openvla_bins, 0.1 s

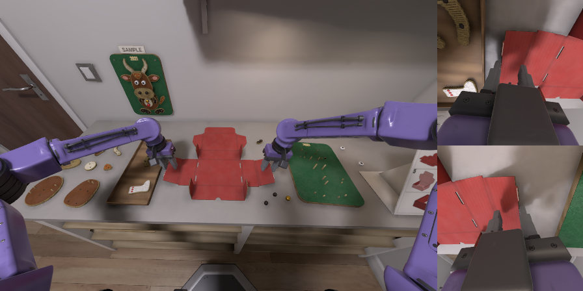R 218 97 641, -12 70 70, 99 10 7, 37. L -215 90 647, 13 70 70, 99 -8 -10, 37. Base. Head 0 45. Camera 563, 0 -71 -71

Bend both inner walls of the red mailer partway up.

125 126 126 128 125 131 95 132 126 126 128 130 126 95 128 128 128 128 128
